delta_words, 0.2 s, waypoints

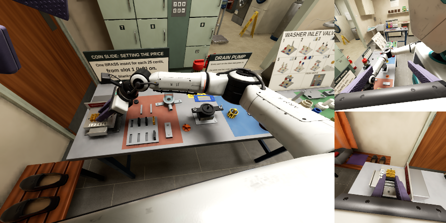R -284 384 285, -77 63 -9, -12 0 99, 31. L -120 25 128, 85 45 27, 31 -2 -95, 128. Base. Head -13 52. Camera 451, 0 78 62, 100 0 0

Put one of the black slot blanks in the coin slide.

R right 1 up 2 tipaway 0 close 31 L right 0 B500500500
